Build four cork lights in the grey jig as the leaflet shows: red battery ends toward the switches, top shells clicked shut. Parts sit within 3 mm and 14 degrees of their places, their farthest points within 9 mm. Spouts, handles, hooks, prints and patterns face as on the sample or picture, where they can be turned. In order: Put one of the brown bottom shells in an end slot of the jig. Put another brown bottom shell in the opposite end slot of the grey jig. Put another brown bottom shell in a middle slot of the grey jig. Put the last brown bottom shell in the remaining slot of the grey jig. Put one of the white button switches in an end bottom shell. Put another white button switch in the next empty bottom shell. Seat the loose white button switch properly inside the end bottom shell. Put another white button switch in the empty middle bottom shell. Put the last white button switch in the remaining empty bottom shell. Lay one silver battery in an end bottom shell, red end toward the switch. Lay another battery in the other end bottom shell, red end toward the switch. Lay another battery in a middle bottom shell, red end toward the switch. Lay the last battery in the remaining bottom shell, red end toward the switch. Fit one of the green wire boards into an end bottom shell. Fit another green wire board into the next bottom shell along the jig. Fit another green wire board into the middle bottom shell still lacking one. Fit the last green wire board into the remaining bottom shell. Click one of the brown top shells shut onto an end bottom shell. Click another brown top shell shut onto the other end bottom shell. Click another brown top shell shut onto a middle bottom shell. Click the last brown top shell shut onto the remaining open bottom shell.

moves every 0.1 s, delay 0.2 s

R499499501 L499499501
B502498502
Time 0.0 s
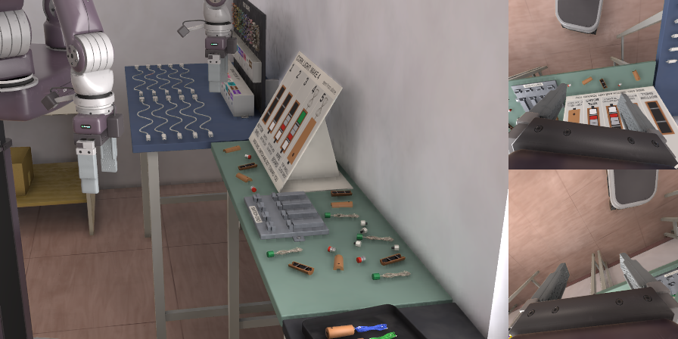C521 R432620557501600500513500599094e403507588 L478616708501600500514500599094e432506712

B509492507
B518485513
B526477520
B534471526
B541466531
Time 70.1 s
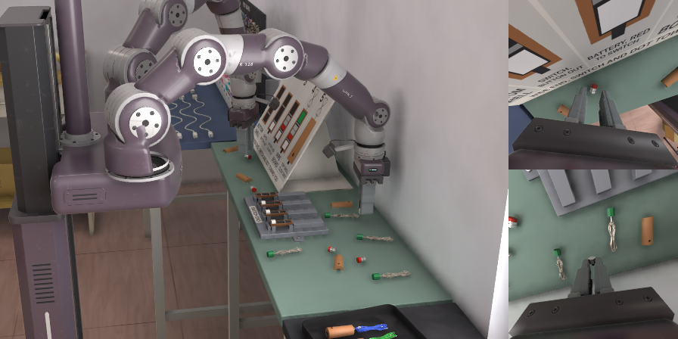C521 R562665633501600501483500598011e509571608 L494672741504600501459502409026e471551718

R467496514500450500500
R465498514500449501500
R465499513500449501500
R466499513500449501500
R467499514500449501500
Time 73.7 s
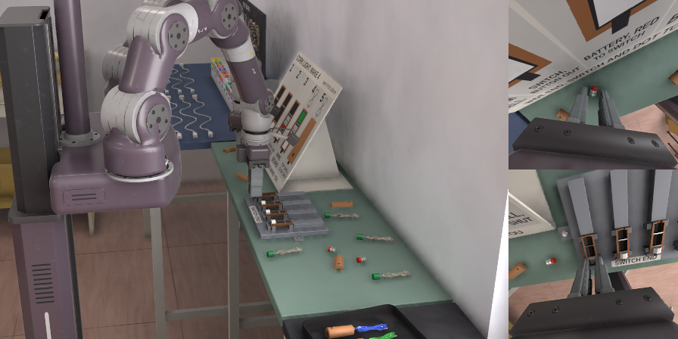C521 R501669660499600501518501402017e478557626 L494675742501600500453500412012e473555719

R499498498 L499497498500500500497
R500492498 L499484498500500500507
R501487497500503500508 L499470498500502500500
R506486490500513500500 L500468492500508500500
R513489481500525500500 L503474483500517500500
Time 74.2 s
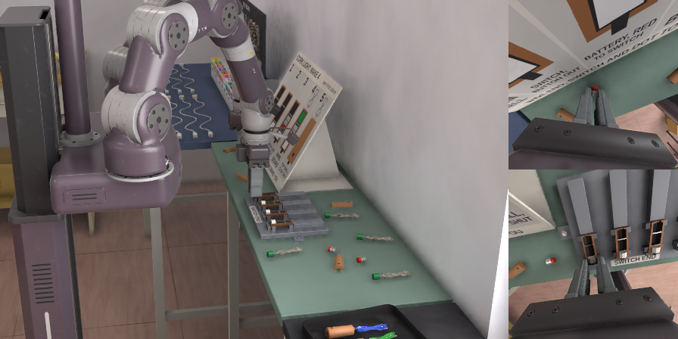C521 R501668660499600501518501402020e477554624 L494671742501600500453501412011e471550717

R523492470500536500500 L506482467500532500500
R529495462500544500500 L509489453500545500500
R531498458499548500500 L510495444499551500500
R532499457499549499500 L510498441499553501500
R532499457499549499500 L511499440499553500500
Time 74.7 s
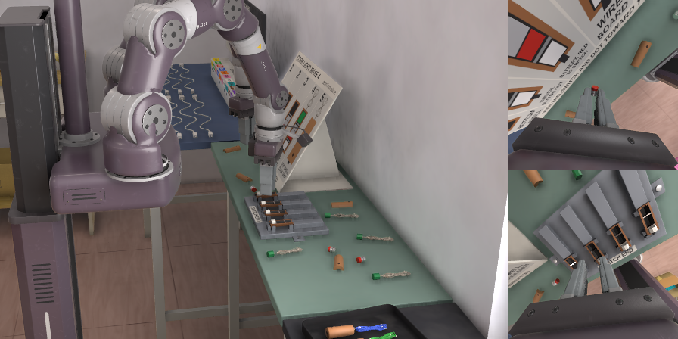C521 R512663646499600502460501408025e484551614 L497661726501600501414501448011e472541704

R532499457499550500500 L511499439499553500500
R532500457499550500500 L511499440499554500500
R533500457498549499500 L510500440499554500500
R533500457498549499500 L511500440499553500500
R532500457499549500500 L511500440499553500500
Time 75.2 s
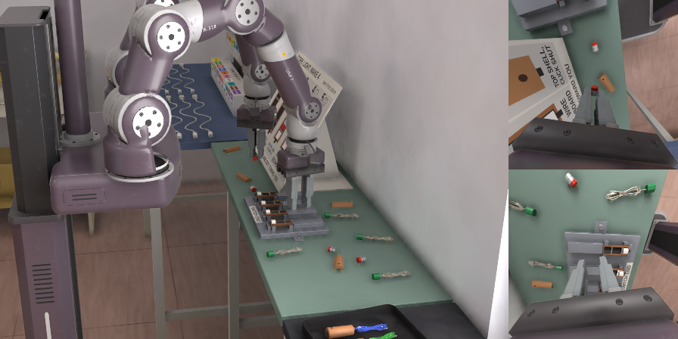C521 R530663624499600502403500476025e494551602 L503661695500600501410500543011e478539684

R532499458499549500500 L510503442499549500500
R532500458499549499500 L509508447499543500500
R532504458499548499500 L507513460499529500500
R531509460499544500500 L505515475498514500500
R526514467499533500500 L502512489499505499500
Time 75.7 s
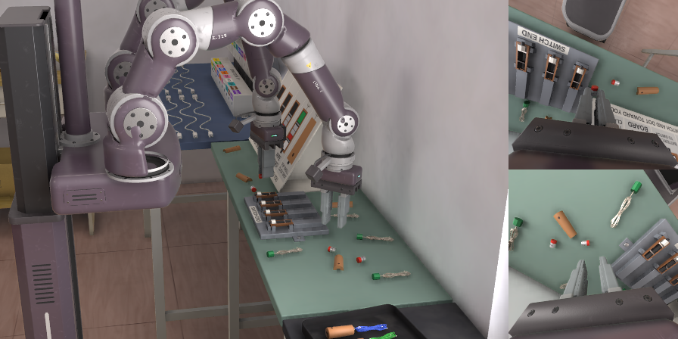C521 R547664601501600502421499561025e503555589 L509663665500600501474499597011e482542666

R519517476499520499500 L500507497
R510513487499510499500
R503507496
hold
hold
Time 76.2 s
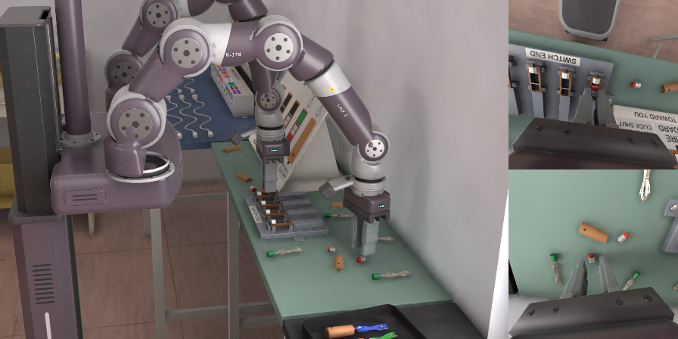C521 R558671588500600501455499589025e510563583 L510668660501600500482500598011e485545664

hold
hold
hold
R499499501 L499500501
hold
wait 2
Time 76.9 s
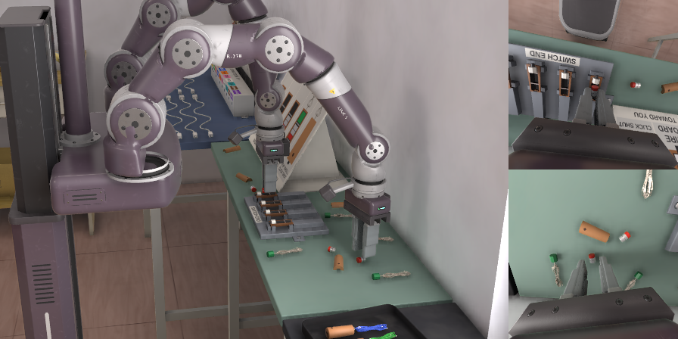C521 R558671588501600501455500589025e510563584 L510668661501600500482500598011e485545664

L499501500
L500503501
L500503501
L499502500
hold
hold
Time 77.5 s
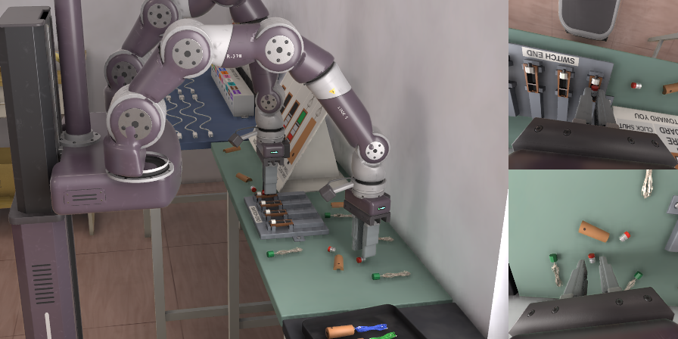C521 R558671588501600501455500589025e510563584 L510669661501600500482500598011e486546664

hold
R499502500 L500502500
R499505500 L500505500
R499507500 L499505500
R499507500 L499504500
R499505501 L499502501
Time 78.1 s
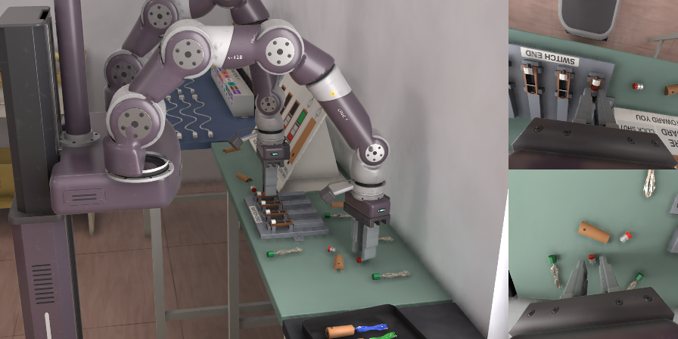C521 R558673588501600501455500589025e510565584 L510670661501600500482500598011e486547664

R500503501500501500484 L499499501500501499510
L499499501500501499506
L499499500500500500500
hold
R499496500 L499498500
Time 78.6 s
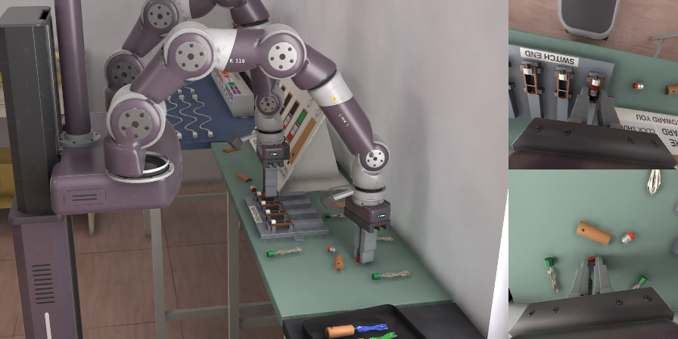C521 R558675588500600501455500589011e511566584 L510670661501600500482500598018e486547664

R499484500 L499495500
R498472501 L498491501500497500508
R492470506500501500500 L496490505500488500500
R484475513499503500500 L495492509500477500500
R469483525499507500500 L493495514500466500500
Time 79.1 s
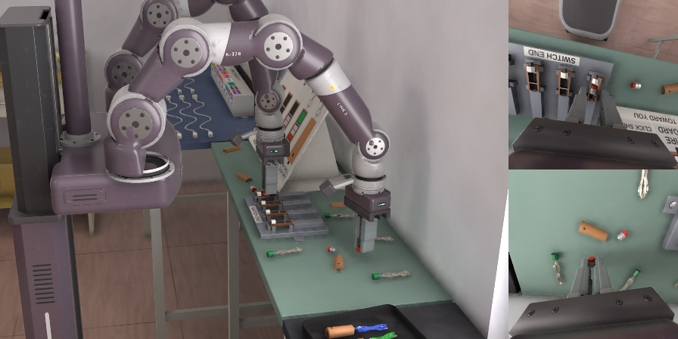C521 R557666589501600501456500590011e508559584 L509667662501600500475500597026e484545664

R455490536500510500500 L491497518500458500500
R447495543501511500500 L490498520500455500500
R444498546501511501500 L489499520500455500500
R445502544500511501500 L490499519500455500500
R449507540500509501500 L490500519500455500500
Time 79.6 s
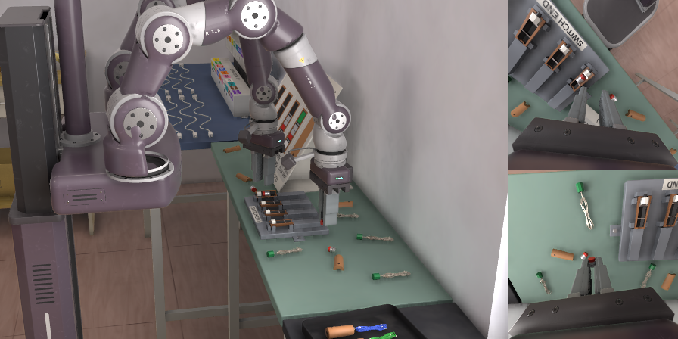C521 R534661608502600500471500596011e494548595 L505666671500600500416500554026e482542671

R462511530501506501500 L490503519500455500500
R476513519 L490506519500458500500
R489511509501501501500 L492510516500468500500
R496507503 L494512511500479500500
L496510506501489499500
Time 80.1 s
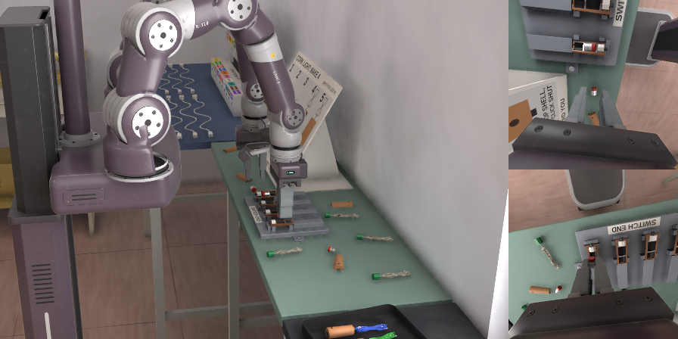C521 R517666622501600500481500598011e488549604 L500669681500600499402500481026e482544679

L498505502
L499501500
hold
hold
hold
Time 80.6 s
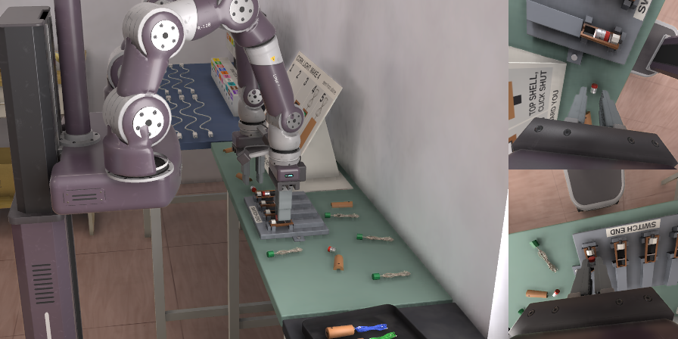C521 R517667622500600501481499598011e488549604 L500672682501600500404501472026e484546680

hold
hold
R499499499 L499499499
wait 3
R500501499500500499500
R500503499
R499503499
R499502500
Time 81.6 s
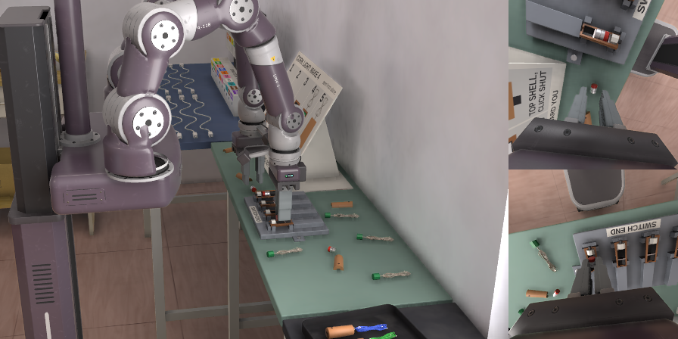C521 R517668622501600501481500598011e488550604 L500672682501600500404501472026e484546680

R499501500
hold
hold
R499502499 L500502499
R499504499 L500506499
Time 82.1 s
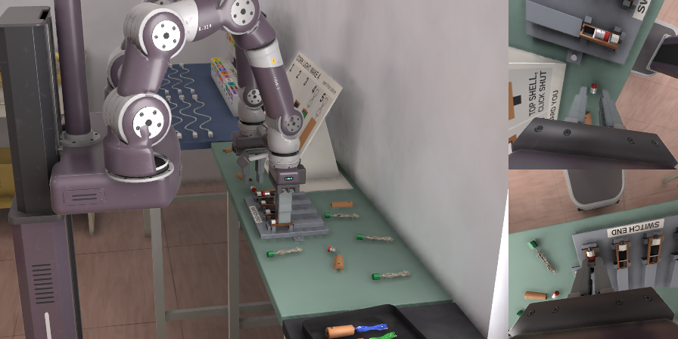C521 R517669622501600501481500598011e489550604 L500672682501600500404501472026e484546680

R500505499 L499507500
L499507500
R500502500 L499505500
R500499500500500500506 L500503499500501501484
hold
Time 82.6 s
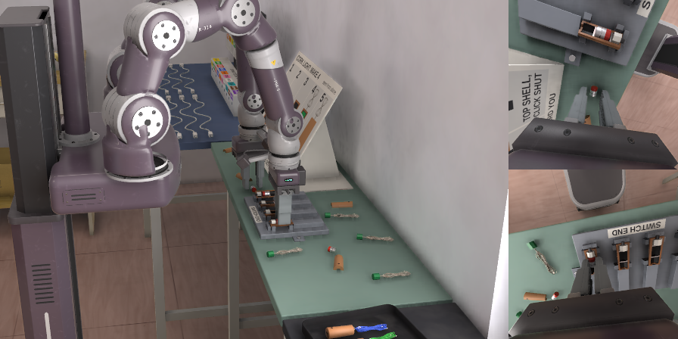C521 R517670622501600500481500598011e489551605 L500675682501600500404501472026e486549680

R499499499 L499499500500500500500
hold
R498498499 L499497500
R499492499 L499486499
R502487498500502500500 L500475497500503500500
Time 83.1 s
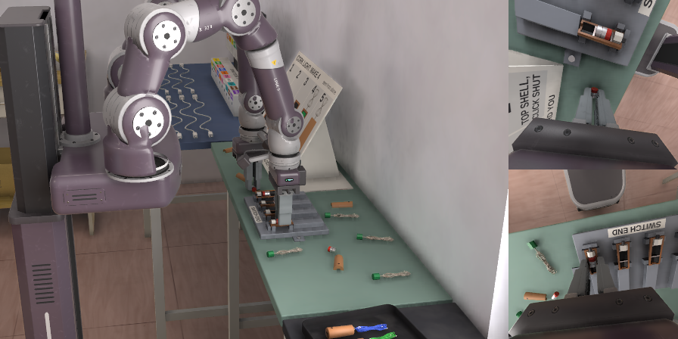C521 R517669622501600501481500598017e489551604 L500675682501600500404500472012e486549680

R509486492500508500500 L502473492500513500500
R517489484500514500500 L504478486500523500500
R529492474500521500500 L507485477500534500500
R536496466500526500500 L510491470500542500500
R540503463500528500500 L511496467500546500500
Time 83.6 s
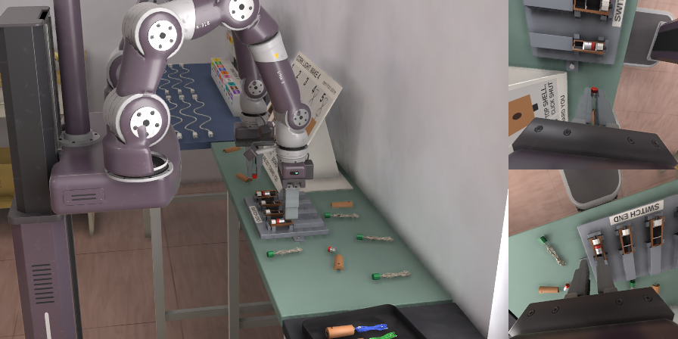C521 R524664615501600501500499600017e491548599 L501664677501600500400501504012e479540675

R539509464500526500500 L510499467499546500500
R532514470499519499500 L510500467499546501500
R522517478499512499500 L510500467500546500500
R512513488 L510502468500545500500
R504507496 L510505469499542500500
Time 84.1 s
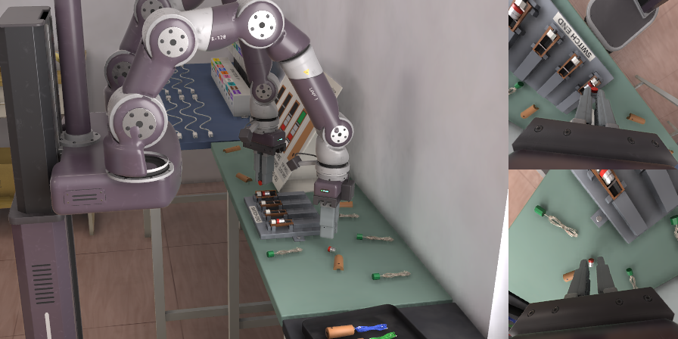C521 R543669599500600501539499592017e502556590 L508663659500600500437500578012e481541663

R500503500 L507508475499531500500
L505510482499519500500
L502508490499509500500
L501504496
hold
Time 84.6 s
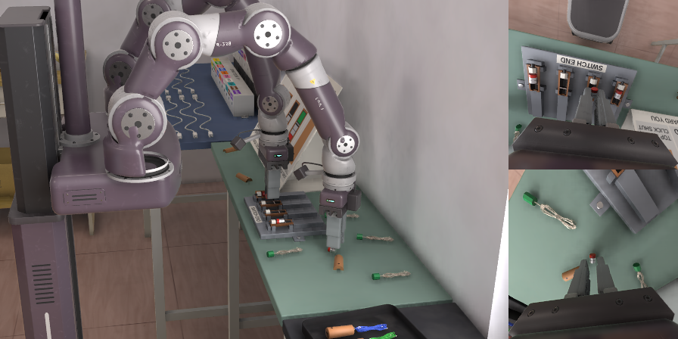C521 R544671597501600501540499592017e504558589 L512667647500600500482500598012e484546655

L499500500
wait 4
L499499501
R499498501
hold
hold
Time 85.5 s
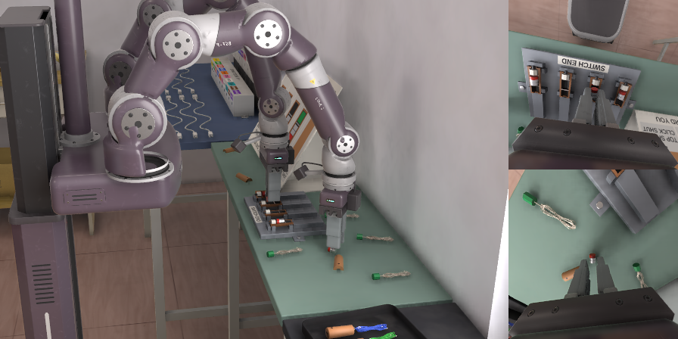C521 R544671598501600501540499592017e503557589 L512668647500600500482500598012e484547655

hold
L499501500500500499500
L498503501
L498503501
L499502500
hold
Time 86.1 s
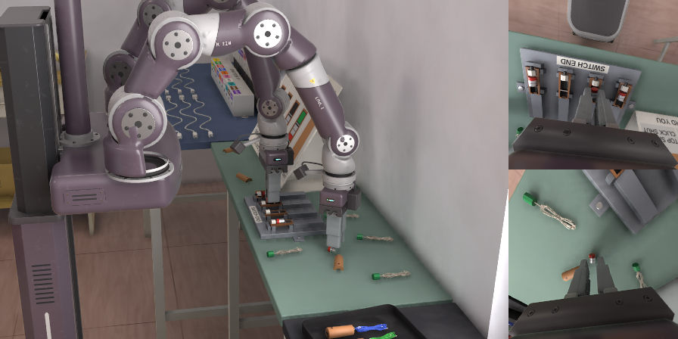C521 R544671598501600501540499592017e503557589 L511669647501600500482501598012e484547655

L499500500
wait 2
R499501500500503500500 L499502500
R500503500500506500500 L499505500
R500504500500505500500 L499505500
R499504501500503500500 L499504501
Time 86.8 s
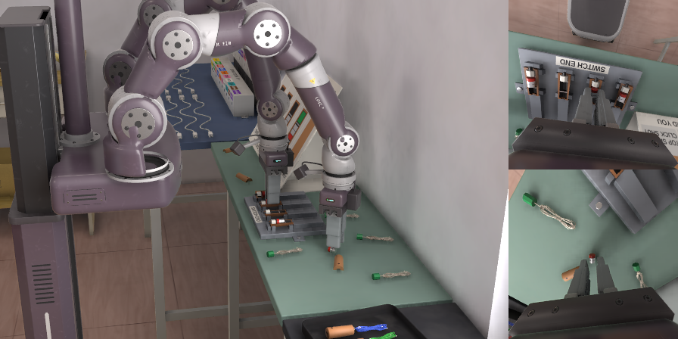C521 R544671598501600501542499591017e504558589 L511670647501600500482501598012e485548655

R499505501 L499502501
R500505500 L499499501500500500506
R500504500
R499502501 L499499501
hold
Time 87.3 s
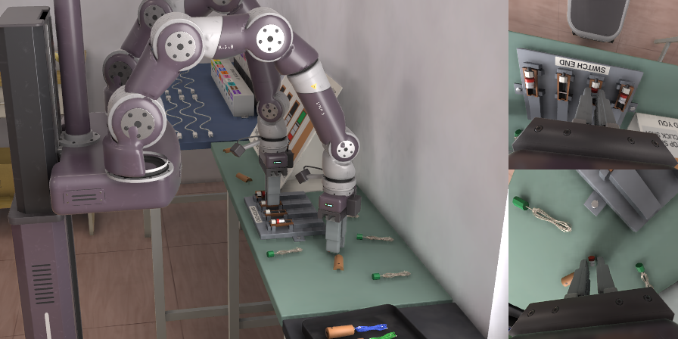C521 R544674598500600501546499589017e505560590 L511670647501600500482501598018e485548655

hold
hold
hold
L499495500
R499499500 L499491503500497499517
L496490512500487500500
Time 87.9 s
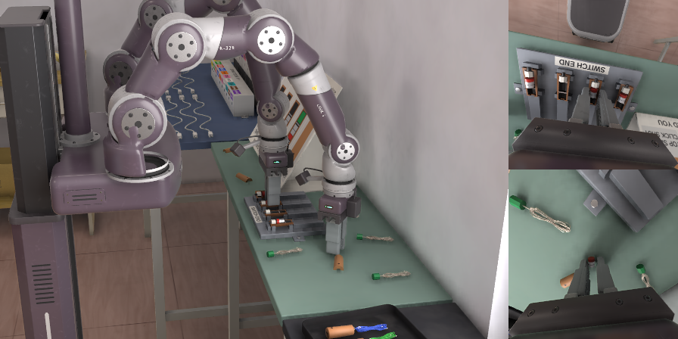C521 R544675598501600501546499589017e505560590 L511669647501600500482501598018e485548655

L493492522500476500500
L490495535500464500500
L488497546501456500500
L486498551501452501500
L486499551500451501500
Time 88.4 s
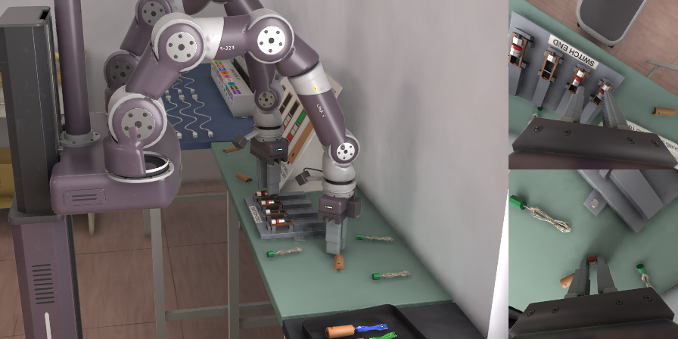C521 R544675598501600501546499589017e505560590 L508666661501600500436501577035e482543664

L486499551500451500500
L486500551501451500500
L486500552501451500500
L486499552501451501500
L486499552501451501500
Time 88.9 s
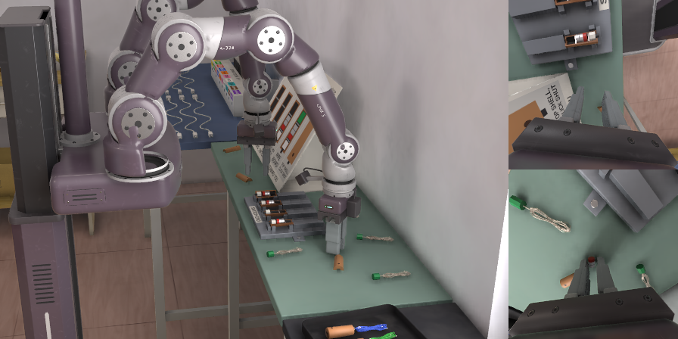C521 R544675598501600501546499589017e505560590 L501666689501600499400501498035e479542684

L487499552501451500500
L487499551501452500500
L486499551501452500500
L486500552501451500500
L486500552501451500500
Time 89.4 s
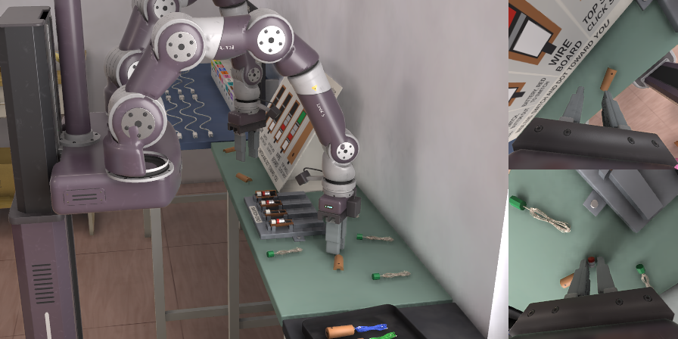C521 R544675598501600501546499589017e505560590 L494666716501600499440500420035e472543702

L486499552501451501500
L487499552501452501500
L487503551501452500500
L487506549501455500500
L488510542501465501500
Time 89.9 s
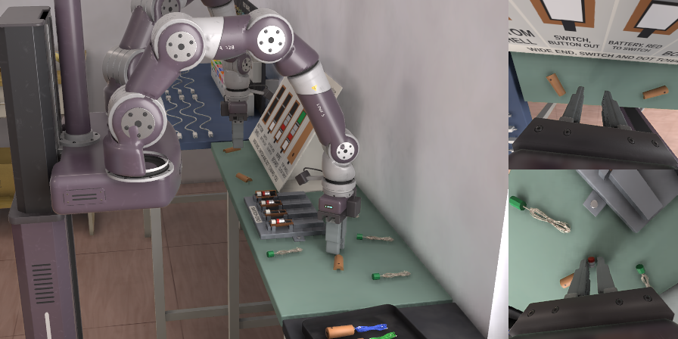C521 R544675598501600501546499589017e505560590 L487666744501600499525499403035e465548718

L491512532501477501500
L495509518502488500500
L498504507
L499501501501500500500
hold
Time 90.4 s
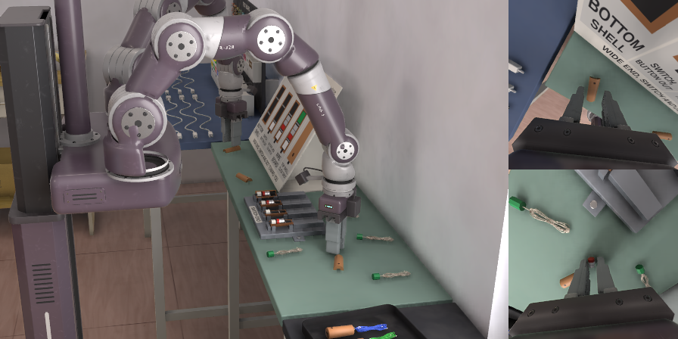C521 R544675598501600500546499589017e505560590 L484671758501600500560500420035e462555726

hold
L500499500
hold
hold
R499500498 L499498498
L500498497
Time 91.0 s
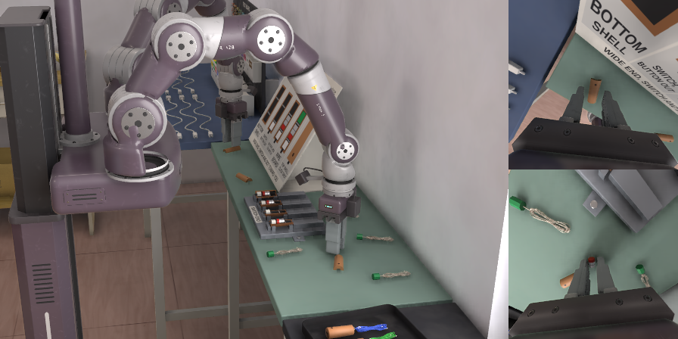C521 R544675598501600500546499589017e505560590 L484672758501600501559500419035e463555726

hold
hold
hold
R500499499500500500492
hold
hold
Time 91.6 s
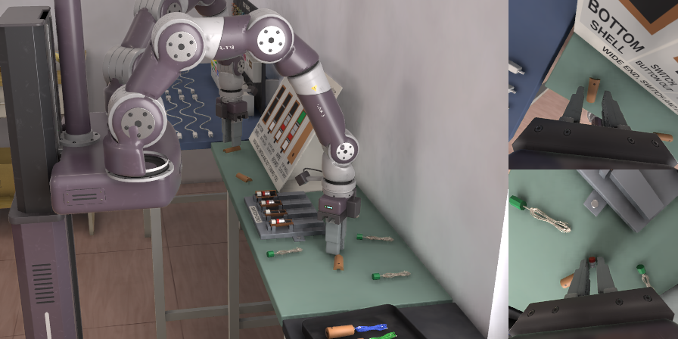C521 R544675598501600500546499589017e505560590 L484671758501600501559500419035e463555726

hold
R499491499
R499477499
R496470502500498500500
R491473508500494500500
